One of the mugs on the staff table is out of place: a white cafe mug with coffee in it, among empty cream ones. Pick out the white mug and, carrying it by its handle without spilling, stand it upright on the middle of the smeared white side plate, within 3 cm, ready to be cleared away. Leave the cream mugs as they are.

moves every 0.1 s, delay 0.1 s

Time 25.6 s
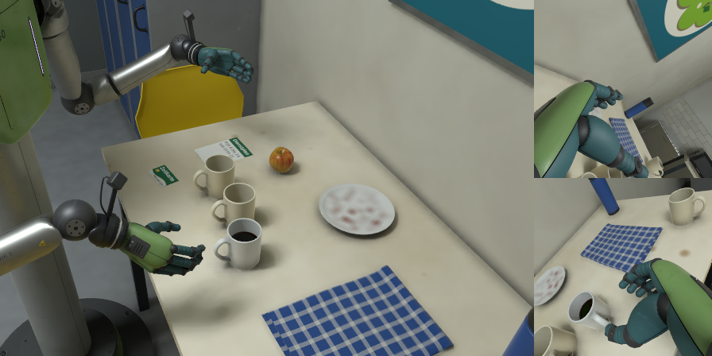C540 R468689428547557567571521433059t515510624i521584626m504584625r488585622l472587609e353679377 L479656548518494402402498482096t515512623i521394624m504394625r487393622l472396602e373691562

R505523523495502509500
R507521521498501505500
R507516517
R505512512
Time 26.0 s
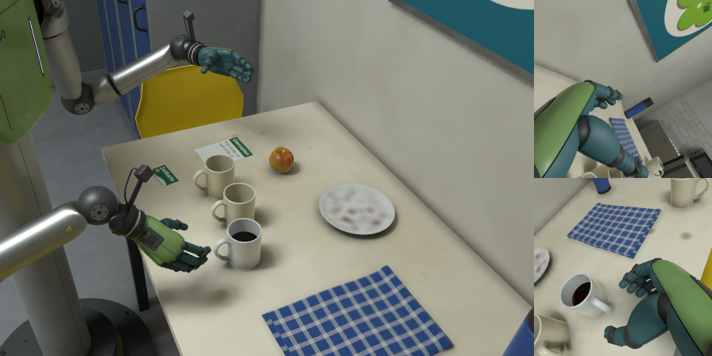C540 R471699437543563564567525430060t515510624i521584625m504584625r488585622l472587609e359685386 L479656548518494402402498482096t515512623i521394624m504394625r487393622l472396602e373691562

R503507506
R502503502
hold
hold
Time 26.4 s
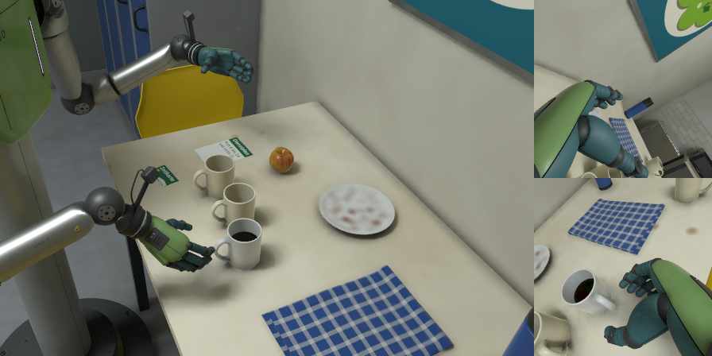C540 R472701439543563564567524430060t515510624i521584625m504584625r488585622l472587609e360686388 L479656548518494402402498482096t515512623i521394624m504394625r487393622l472396602e373691562

R500500501
R502504504
R505509508
R507513512
R508515514500501500500
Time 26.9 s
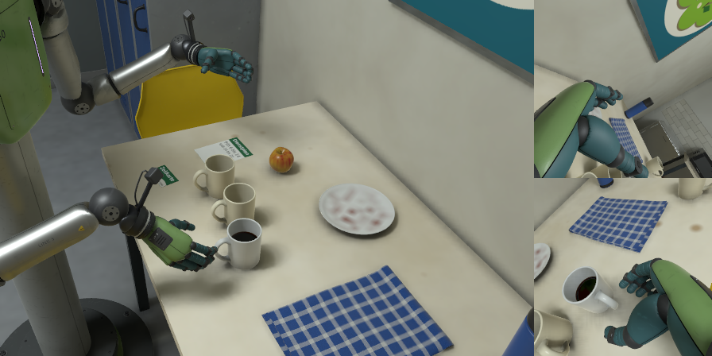C540 R474704442543563564568525430060t515510624i521584625m504584625r488585622l472587609e361687391 L479656548518494402402498482096t515512623i521394624m504394625r487393622l472396602e373691562

R508515516500505500500e504509523
R506513516500510500500e501511532
R501509518500513500500e497512538
R497506521500514500500e497509536
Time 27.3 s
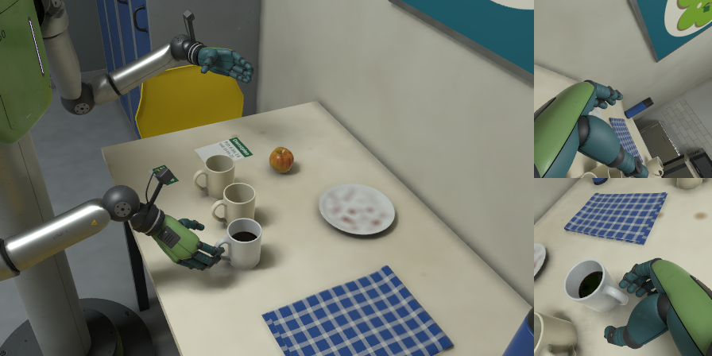C540 R477710449551563558558525423060t515510624i521584625m504585625r488585622l472587609e362692404 L479656548518494402402498482096t515512623i521394624m504394625r487393622l472396602e373691562

R495503522500514500500e501506530
R496501521500513500500e505504524
R498499518500509500500e508502516
R500499515500505500500e508501509
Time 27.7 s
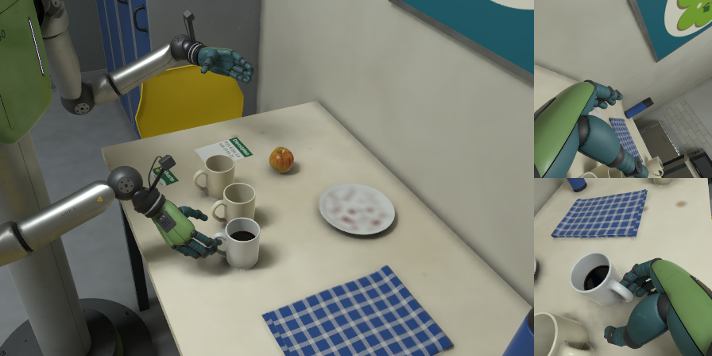C540 R476710457561564548543525413061t515509624i521584625m504585625r488585622l472587609e364694415 L479656548518494402402498482096t515512623i521394624m504394625r487393622l472396602e373691562

Re505500504
R500500502m500498500
R500500501500500500500m500499500
hold
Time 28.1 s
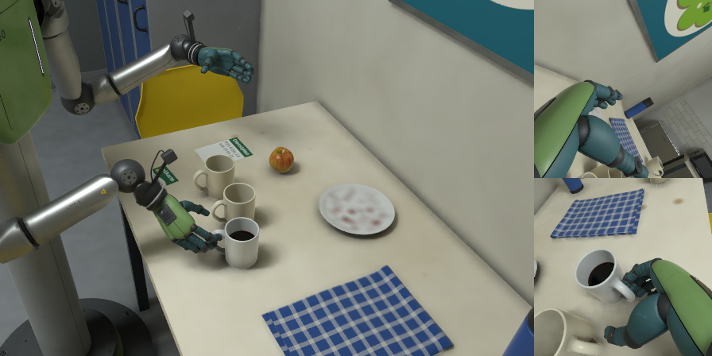C540 R476710459561564547541524412060t515509624i521584625m504584625r488585622l472587609e365694416 L479656548518494402402498482096t515512623i521394624m504394625r487393622l472396602e373691562

R500500500
hold
Le491494518
Le482487537
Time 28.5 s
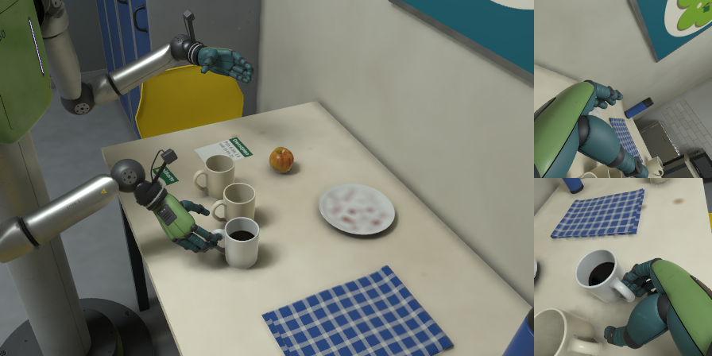C540 R476710459561564547541524412060t515509624i521584625m504584625r488585622l472587609e365694416 L480656548518494402402498482096t515512623i521394624m504394625r487393622l472396602e372690565

L500500501e481482543
L500499500e484480541
Le486478539
Le489476537
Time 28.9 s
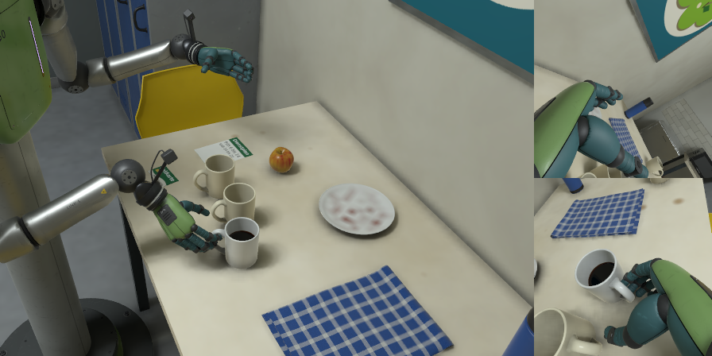C540 R476710459561564547541524412060t515509624i521584625m504584625r488585622l472587609e365694416 L479656548518494402402498482096t515512623i521394624m504394625r487393622l472396602e365682584

Le492475535
L500500500e495475532
L500500500500500499500e497475529
L500499500e499475527
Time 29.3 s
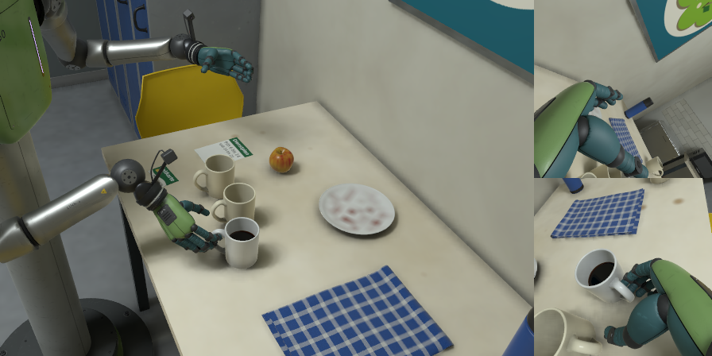C540 R476710459561564547541524412060t515509624i521584625m504584625r488585622l472587609e365694416 L479656548518494402402498482096t515512623i521394624m504394625r487393622l472396602e363671599

R499500498e501499495 L499500498t500497501i500503501m500504500r500504500l500503502e500479521
R496499493e501498486 L497501492t500491501i500509501m500509500r500510500l500507504e498489510
R492496488e496498483 L494503485500499501500t500488501i500511501m500512500r500512500l500509504
R487493484e490498483 L491504477501498502500t500488500i500512500m500512500r500512500l501510504
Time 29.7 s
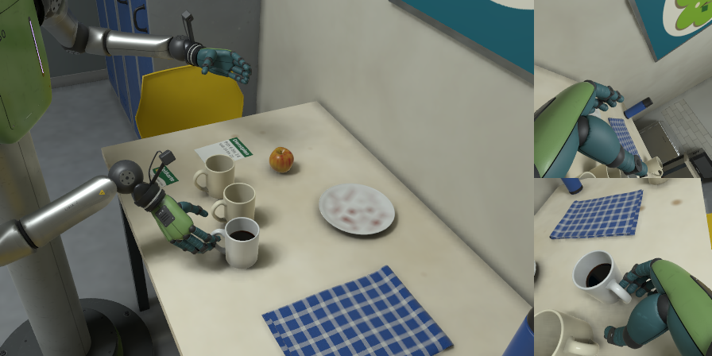C540 R474709457562564547541524412060t515509624i521584625m504584625r488585622l472587609e365693411 L478657545519494402402498481085t515503625i521404626m504403625r488403622l472403606e362665604

R483490481e485497482 L489506471502496503500t500489500i500511500m500512500r500512500l501508503
R480486477e481495478 L487509464503493504500t500488500i500511500m500512500r500512500l500509502
R477483473e479493475 L485510459504491506500t500487500i500511500m500512500r500512500l500512501
R479483470e480491472 L484510458504489507500t500489500i500511500m500512500r500512500l500513500e526456533
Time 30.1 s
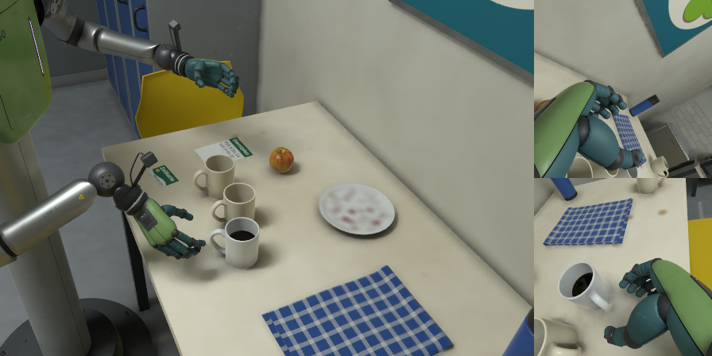C540 R465703447561564547541524412060t515509624i521584625m504584625r488585622l472587609e356691402 L472661530529501404405493471055t515488625i521418626m504418625r488418622l473416609e362656611

R482484468e481489471 L485511460504487508500t500490500i500511500m500510500r500506500l500510500e537468523
R483483464e481486468 L486514460505485509500t500498500i500506500m500505500r500505500l500505500e536495504
R484483462e482482465 L486517460506485510500t500497500i500503500m500503500r500503500l500502500e527527484
R486484459e482479463 L486520458507485510500i500502500m500501500r500503500
